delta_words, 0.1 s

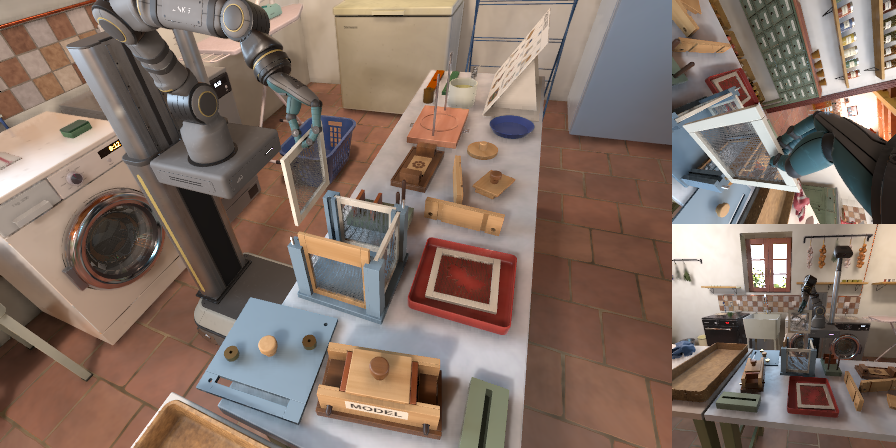R -89 312 567, -13 92 -37, 91 -4 -41, 1, tips 12 31 104, 20 45 106, 5 45 105. Base. Camera 659, -7 67 74, 100 10 0

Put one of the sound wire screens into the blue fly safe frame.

R left 3 down 11 near 1 tipright 1 close 1t506538476i495479488m498481487
